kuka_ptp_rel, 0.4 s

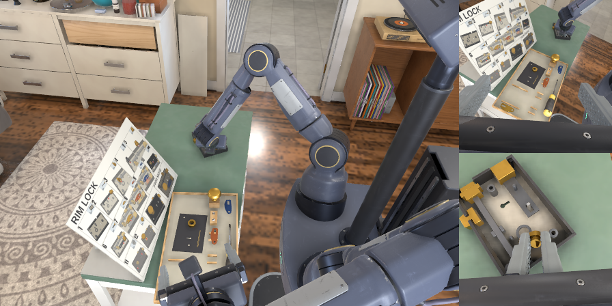R joints 16 45 3 103 -82 59 -40, 448 -419 30, -3 -61 -79, -100 1 4, 12. L joints 15 -5 -17 100 40 88 81, 370 276 391, 32 -80 -50, -89 -43 11, 110. Torso joints 566. Base. Camera 290 564 948, 7 -72 -69, -99 -12 3

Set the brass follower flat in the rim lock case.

R: PTP_REL {A1 4.22, A2 -3.50, A3 4.22, A4 -1.19, A5 4.92, A6 -0.71, A7 -14.05}
R: GRIP(0.5)
L: PTP_REL {A1 0.00, A2 -0.03, A3 0.00, A4 0.05, A5 -0.01, A6 -0.03, A7 -0.02}
